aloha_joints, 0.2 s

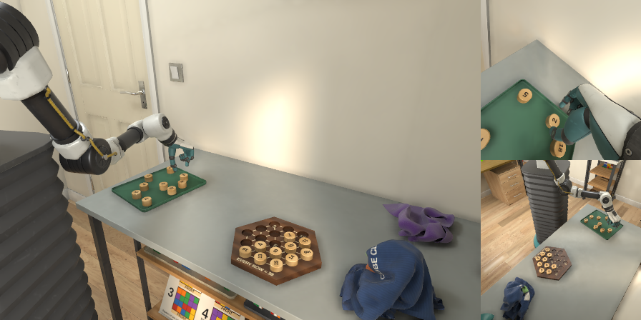R joints 24 -1 66 -19 -58 31, 578 -267 844, -1 0 -100, 90 -43 -1, 29, tips 15 16 125, 15 77 126, 6 43 74, -10 40 66, -22 39 60. Torso joints 446. Base. Camera -492 -715 1359, 90 18 -40, 19 -98 -1
[0.426, -0.015, 1.153, -0.332, -1.011, 0.545, 0.30, 0.015, 0.016, 0.125, 0.015, 0.077, 0.126, 0.006, 0.043, 0.074, -0.010, 0.040, 0.066, -0.022, 0.039, 0.060, 0.446, 0.000, 0.000, 0.000]

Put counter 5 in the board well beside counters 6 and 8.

[0.525, -0.077, 0.963, -0.386, -0.914, 0.549, 0.30, 0.015, 0.017, 0.125, 0.015, 0.077, 0.126, 0.006, 0.044, 0.073, -0.010, 0.040, 0.066, -0.021, 0.039, 0.059, 0.446, 0.000, 0.000, 0.000]
